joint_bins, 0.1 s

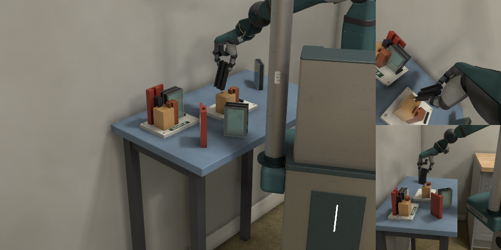R joints -57 -10 127 18 -4, 296 385 177, 11 9 -99, 49 86 14, 18, tips 15 24 124, 14 69 125, 7 45 63. Torso joints 491. Base. Camera -1336 50 781, 86 24 -44, 26 -96 -2

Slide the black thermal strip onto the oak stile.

128 128 128 127 129 7 128 128 128 128 128 128 128 128 128 128 128 128 128
